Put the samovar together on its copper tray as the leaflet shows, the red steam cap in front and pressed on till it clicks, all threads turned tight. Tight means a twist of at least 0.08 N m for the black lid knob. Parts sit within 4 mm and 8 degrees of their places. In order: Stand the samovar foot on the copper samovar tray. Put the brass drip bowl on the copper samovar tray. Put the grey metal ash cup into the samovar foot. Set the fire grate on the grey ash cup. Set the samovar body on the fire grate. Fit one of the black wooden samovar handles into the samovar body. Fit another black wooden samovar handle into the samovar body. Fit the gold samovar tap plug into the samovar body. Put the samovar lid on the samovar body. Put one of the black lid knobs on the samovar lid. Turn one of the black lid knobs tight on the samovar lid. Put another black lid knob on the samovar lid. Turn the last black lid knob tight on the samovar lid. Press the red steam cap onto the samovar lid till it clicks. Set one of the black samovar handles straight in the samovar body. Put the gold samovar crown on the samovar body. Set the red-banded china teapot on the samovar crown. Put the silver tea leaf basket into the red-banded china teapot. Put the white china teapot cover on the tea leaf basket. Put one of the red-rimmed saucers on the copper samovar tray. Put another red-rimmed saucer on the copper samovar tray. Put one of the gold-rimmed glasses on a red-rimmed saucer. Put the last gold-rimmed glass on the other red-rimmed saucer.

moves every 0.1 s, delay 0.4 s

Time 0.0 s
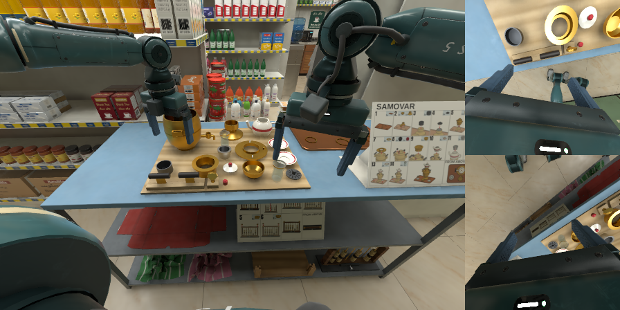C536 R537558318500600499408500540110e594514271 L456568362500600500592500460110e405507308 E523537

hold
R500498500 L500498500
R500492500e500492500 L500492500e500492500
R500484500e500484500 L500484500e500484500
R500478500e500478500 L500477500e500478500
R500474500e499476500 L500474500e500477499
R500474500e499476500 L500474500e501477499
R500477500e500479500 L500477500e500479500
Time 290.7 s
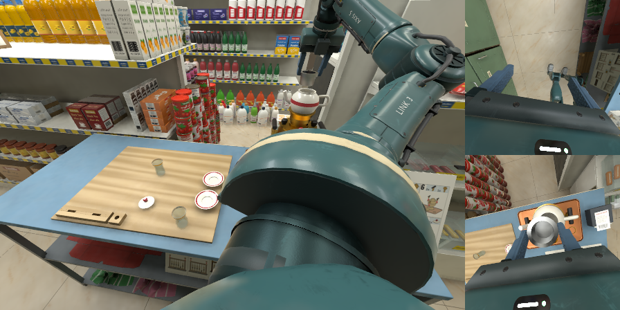C538 R567541414505594534599501485058e579522329 L363566195500600500546500589110e414506140 E437538

hold
hold
hold
R500502500
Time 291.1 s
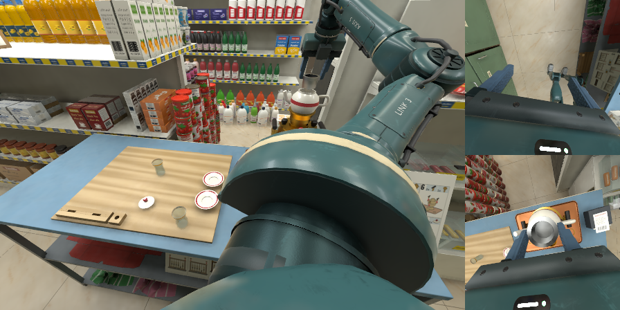C538 R570544415506594534599500484058e580523329 L363566195500600500546500589110e413506140 E437538

R500504501
R500505501
R499505500
R499505500
R500505500
R500505500
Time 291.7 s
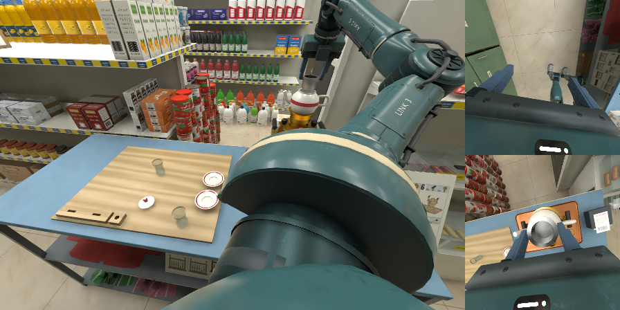C538 R570544415506594534599500484058e580523329 L363566195500600500546500589110e413506140 E437538

R500505500
R500506500
R500506500
R500506500
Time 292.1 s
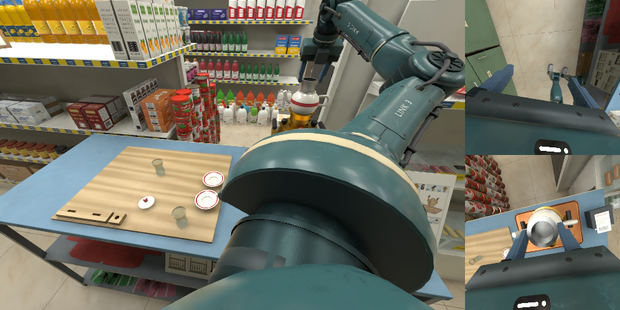C538 R569547415506594534599500484058e580524329 L363566195500600500546500589110e414506140 E437538

R500506500
R500505500
R500505500
R501506499
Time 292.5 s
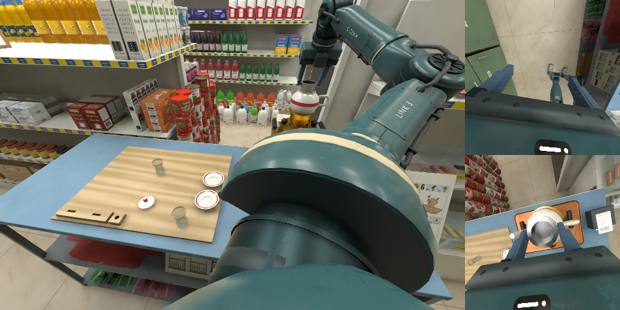C538 R569549415505594534599500484058e581525328 L363566195500600500546500589110e413506140 E437538

R501506499
R500504500
R500503501e500505502
R500503500
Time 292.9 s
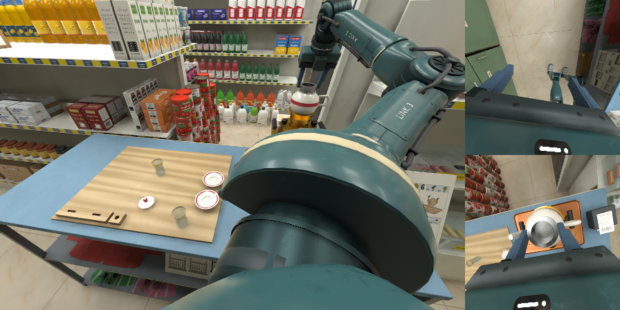C538 R569552415505594534599500484058e582526328 L363566195500600500546500589110e414506140 E437538

R500504500
hold
R500500500
hold
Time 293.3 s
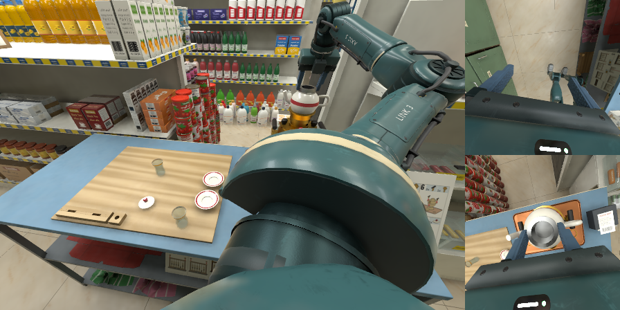C538 R569554415505594534599500484058e582527328 L363566195500600500546500589110e414506140 E437538

hold
hold
hold
hold
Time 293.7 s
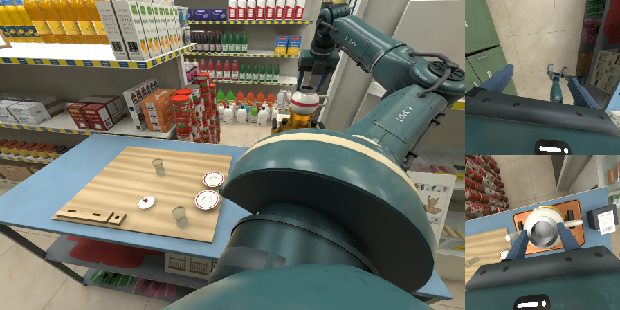C538 R569554415506594534599500484058e582528327 L363566195500600500546500589110e413506140 E437538

R500500500500500500510
hold
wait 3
R500498501
R500495501
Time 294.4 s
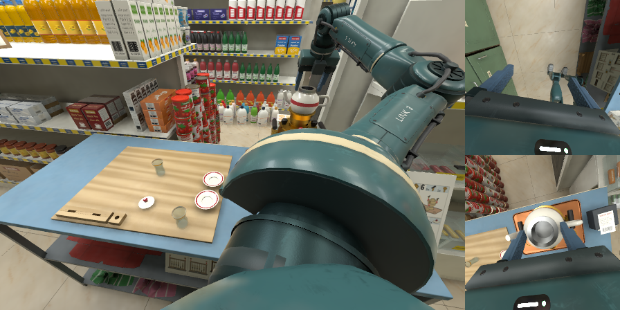C538 R569554415506594534599500484068e582528328 L363566195500600500546500589110e413506140 E437538

R500490501
R499486500500500500464
R492477496500496500500
R482471491500492500500
R467486484500488500500
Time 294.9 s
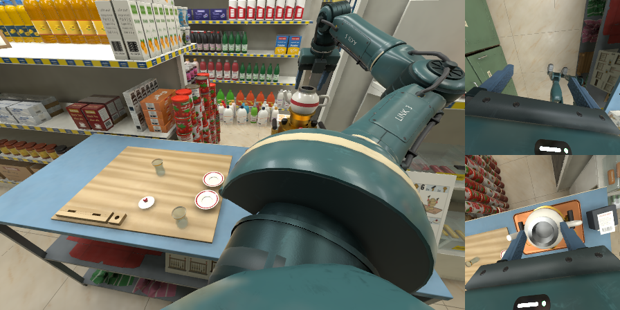C538 R569553416505594534599500484068e582527328 L363566195500600500546500589110e413506140 E437538

R454508478500486500500
R450526476500485500500
R450535476500485500500e509515493
R452539476499485500500
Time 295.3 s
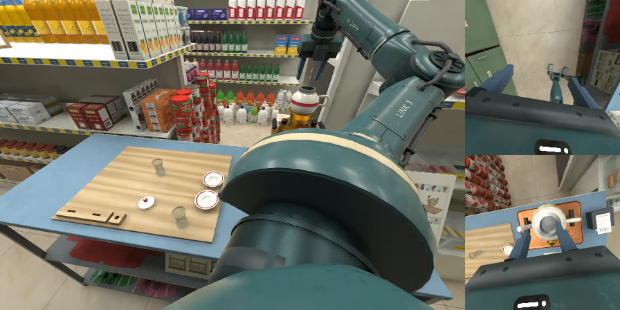C538 R564543413503594535600500491046e580524329 L363566195500600500546500589110e413506140 E437538

R452540476499485500500
R453540476499485501500
R454539477500485501500
R453540477500485501500
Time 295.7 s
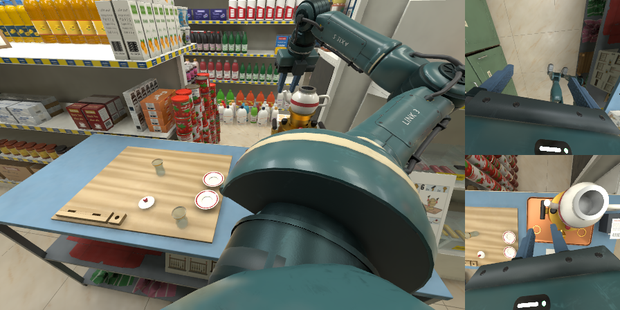C538 R546552404497594535599499510032e584528325 L363566195500600500546500589110e413506140 E437538

R453540477500485500500e493506511
R453540477499485500500e489507516
R453540477499485500500e488508518
R453539477500485501500
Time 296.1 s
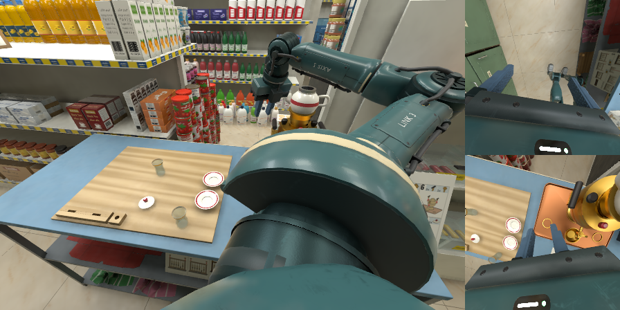C538 R524571393488594532594500534032e585531325 L363566195500600500546500589110e413506140 E437538

R453539476500485501500
R453539476500485500500
R453538477500485500500
R451536478500485500500
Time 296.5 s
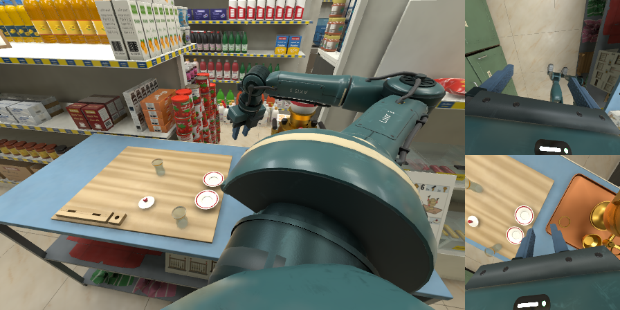C538 R504588384482594528585500553032e581534331 L363566195500600500546500589110e413506140 E437538

R449534478500485500500
R446531479500485500500
R445527481500486501500
R443523483500485501500
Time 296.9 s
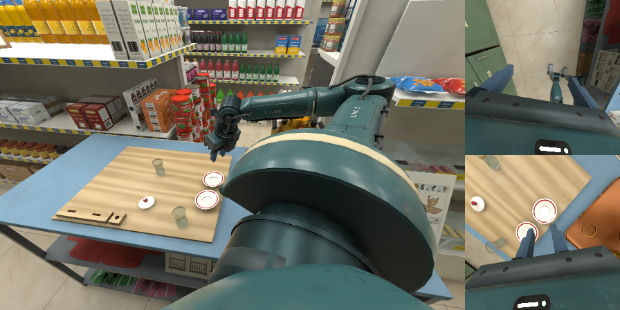C538 R484604374476594524571500571032e570536342 L363566195500600500546500589110e414506140 E437538

R440519484500485500500
R439513486500486500500e444518512
R438510488500486500500e443516507
R440509490500486500500e444516502
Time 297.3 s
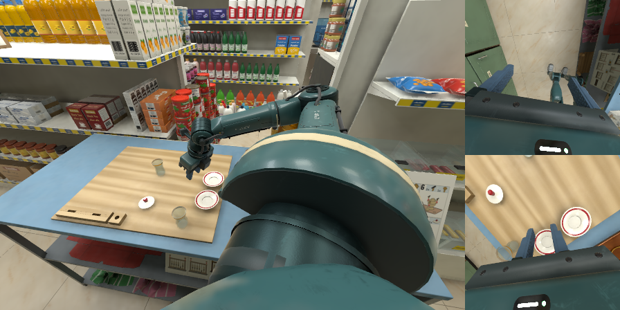C538 R461617365472594518554500584032e552544353 L363566195500600500546500589110e413506140 E437538

R443513490500486500500e448515498
R454517492500488501500
R467520494500490501500
R482518497500494501500
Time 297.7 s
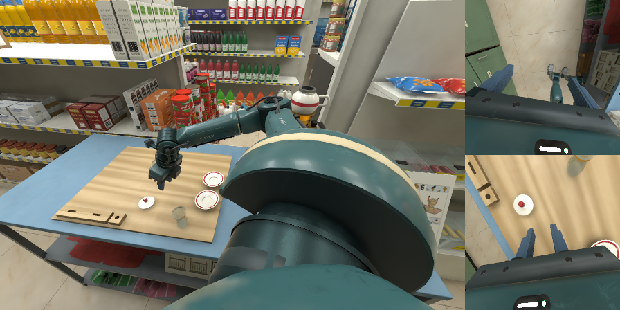C538 R435623360469594511535500594032e528553359 L363566195500600500546500589110e413506140 E437538

R493513500500496500500
R499507501
hold
hold
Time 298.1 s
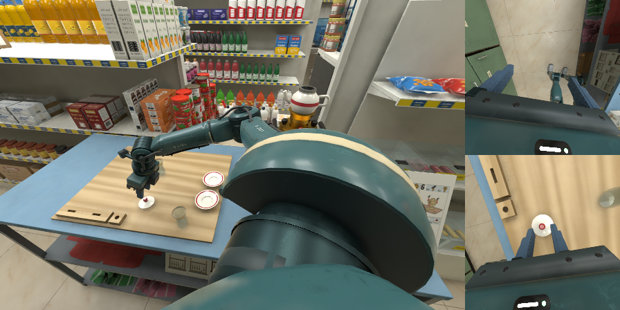C538 R418630357467594506519500598032e509559357 L363566195500600500546500589110e414506140 E437538

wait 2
R500504500500500501500
R500508499
R501510500
R500510500
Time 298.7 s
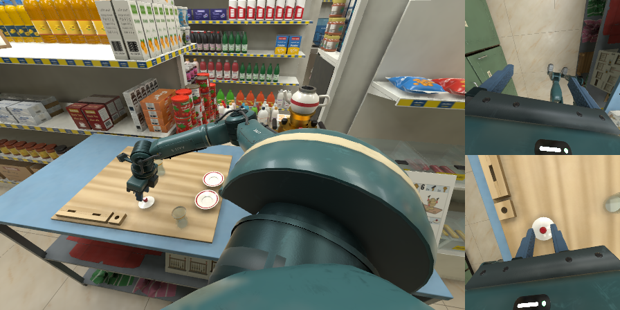C538 R417633357467594505517500599032e507561356 L363566195500600500546500589110e413506140 E437538

R500510500
R500510500
R500507500
R500504500501500500479
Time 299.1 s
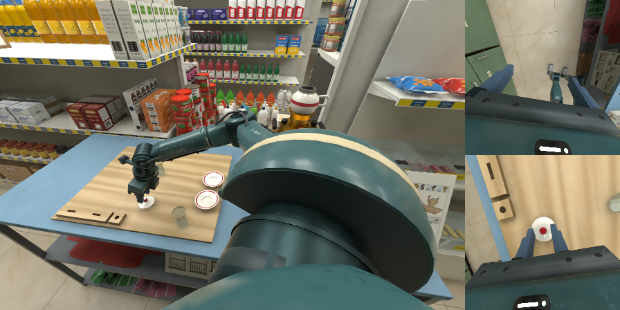C538 R417636357466594505517501599032e507562356 L363566195500600500546500589110e413506140 E437538

hold
hold
R500500500
hold
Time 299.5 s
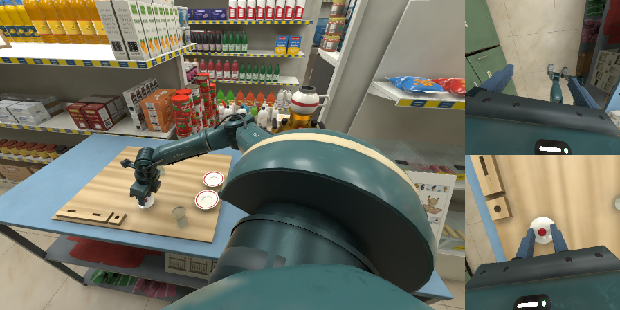C538 R417639357466594505517501599032e506563356 L363566195500600500546500589110e413506140 E437538

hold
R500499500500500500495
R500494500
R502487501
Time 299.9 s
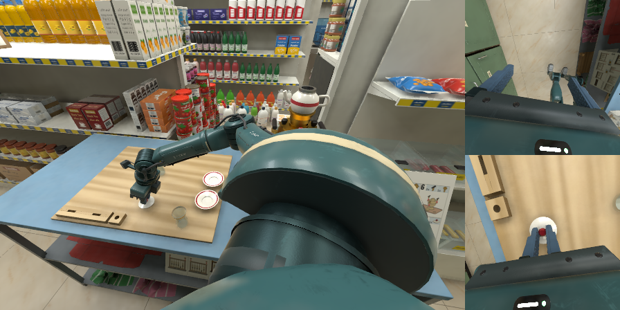C538 R417640357466594506517500599015e506564356 L363566195500600500546500589110e413506140 E437538

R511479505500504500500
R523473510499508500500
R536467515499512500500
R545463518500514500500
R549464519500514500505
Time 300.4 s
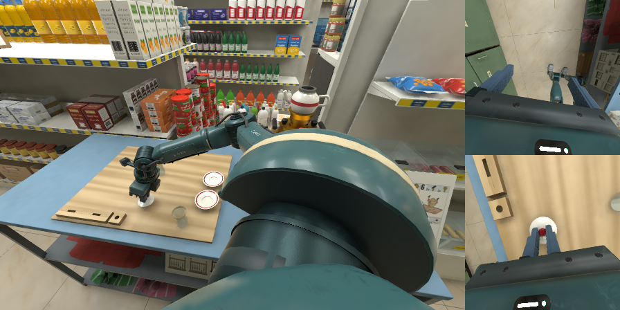C538 R418636357466594506517500599015e507563356 L363566195500600500546500589110e414506140 E437538

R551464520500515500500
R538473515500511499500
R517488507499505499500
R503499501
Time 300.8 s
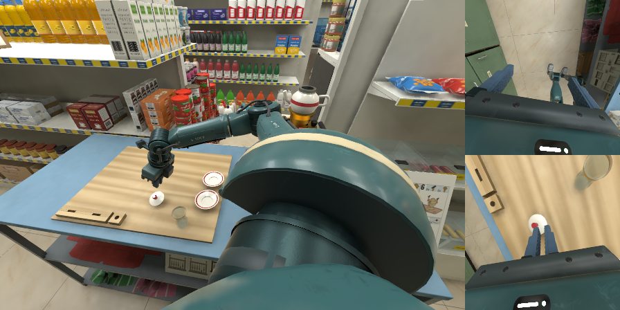C538 R434622363467594512534500594010e522555359 L363566195500600500546500589110e413506140 E437538

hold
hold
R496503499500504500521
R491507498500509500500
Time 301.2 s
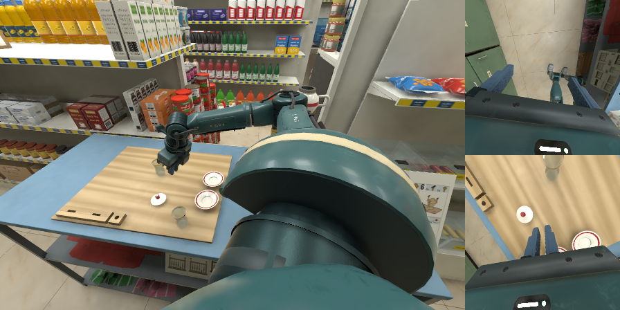C538 R446613368469594516546500589011e536549358 L363566195500600500546500589110e413506140 E437538

R483515494500517500500
R477522490500525500500
R472527488500530500500
R471528488500532500500
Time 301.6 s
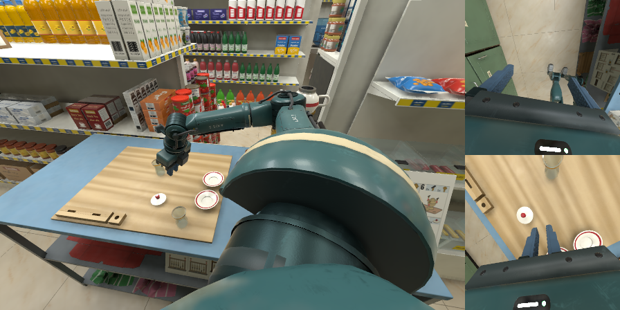C538 R445614368470594516549501587021e536550358 L363566195500600500546500589110e413506140 E437538

R475526489500529500500
R482522492500524500500
R490516495501516500500
R495511497501509500500
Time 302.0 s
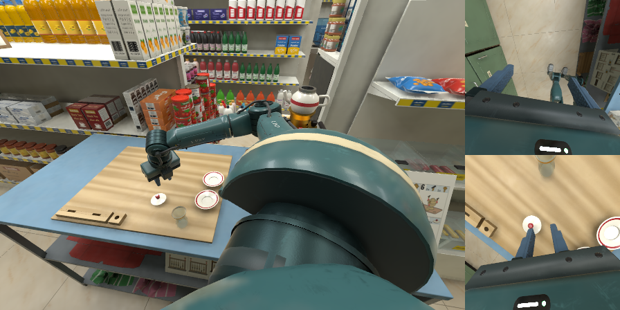C538 R437622365477594524573500568032e522556359 L363566195500600500546500589110e413506140 E437538

R498505499500504500500
hold
hold
hold
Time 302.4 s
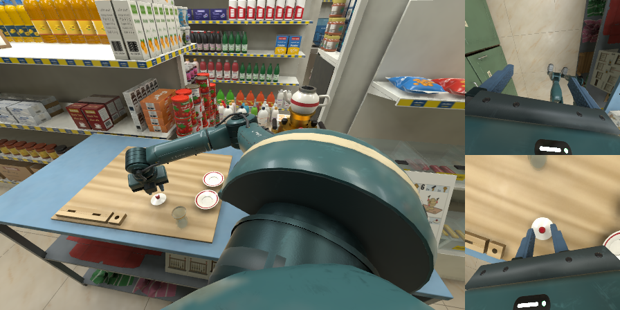C538 R428632361488594532593499537032e508563356 L363566195500600500546500589110e414506140 E437538

hold
R499504500500500501500e499497499 Le499495499
R499508500
R499510500
R500511500
R500510500
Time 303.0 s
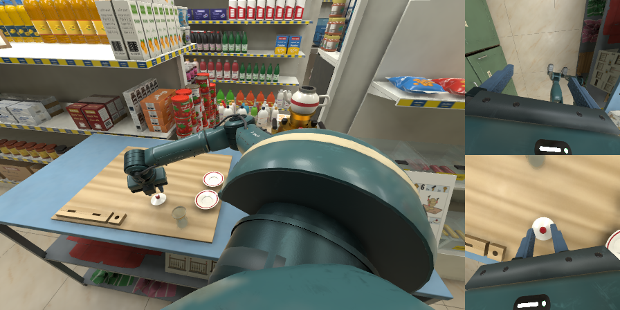C538 R428633361489594532594499535032e506564355 L363566195500600500546500589110e414506140 E437538

R500509500
R500506500
R500504500
hold
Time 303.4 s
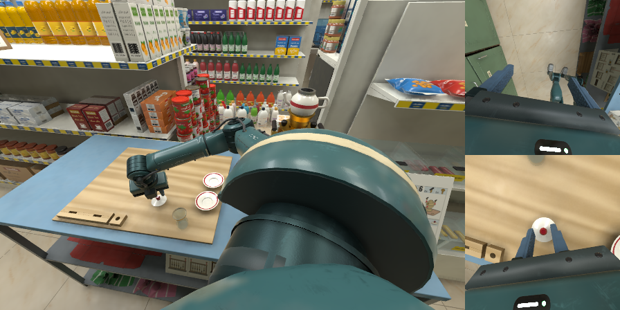C538 R428638361488594532594500535032e506566355 L363568195501600500546500589110e413506140 E437538

hold
R500500500500500500478
hold
hold
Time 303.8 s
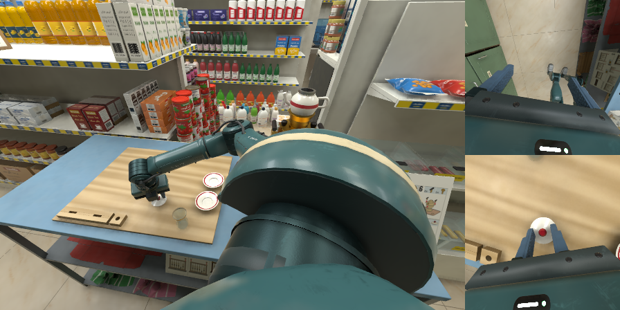C538 R428641361488594532594500535032e505567354 L363568195500600500546500589110e413506140 E437538

hold
R500499500
R500497500
R499494500500500500494
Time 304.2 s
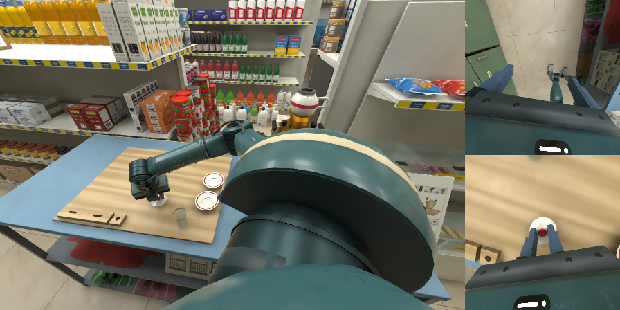C538 R428642361488594532594500535017e505567354 L363568195500600500546500589110e413506140 E437538

R499489500500500500504
R500486500
R501489500
hold
